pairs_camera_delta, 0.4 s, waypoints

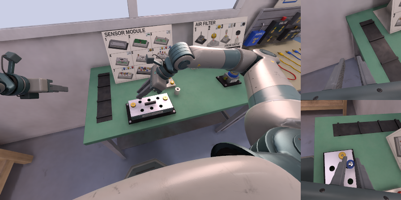R -53 -29 537, -60 46 65, 4 -80 59, 22. L -435 -51 526, -3 -2 100, 100 -5 3, 34. Camera 1372, 0 -60 -80

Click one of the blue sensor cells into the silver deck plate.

R: position x=-4 y=+11 z=+6 rotation rx=+0.0 ry=-1.5 rz=-1.1 grip=-22 | L: position x=+0 y=+0 z=+0 rotation rx=+0.0 ry=+0.0 rz=+0.0
